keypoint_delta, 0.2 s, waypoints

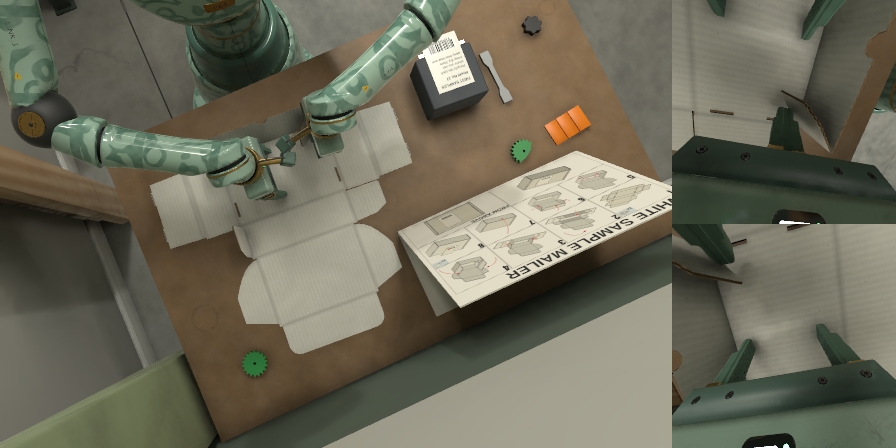R -124 1034 202, 27 96 10, 35 0 -94, 86. L -36 1013 276, -16 98 6, -32 -11 94, 0. Base. Camera 1051, 1 100 9, 100 -1 0

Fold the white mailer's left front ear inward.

R500509500503501496499500504 L480515500494496518496500510 B500500500
